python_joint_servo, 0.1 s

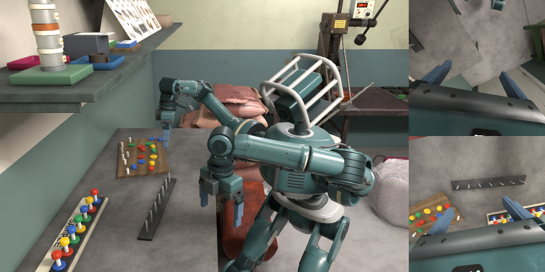R joints 11 118 16 108 -57 100 -113, 328 -396 257, 11 -1 -99, 67 74 7, 110. L joints 124 12 -102 68 -58 98 -125, 493 43 232, 0 0 -100, 0 100 0, 110. Torso joints 244. Base. Camera 1004 509 752, -64 -66 -40, -72 70 0
right.servo_j([0.200, 2.066, 0.287, 1.890, -0.987, 1.744, -1.977])
right.gripper.move(0.110)
left.servo_j([2.158, 0.210, -1.783, 1.186, -1.010, 1.716, -2.186])
left.gripper.move(0.110)
torso.move(0.244)
base.move(0.000, 0.000, 0.000)

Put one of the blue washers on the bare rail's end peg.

right.servo_j([0.325, 2.031, 0.160, 1.836, -1.056, 1.761, -1.737])
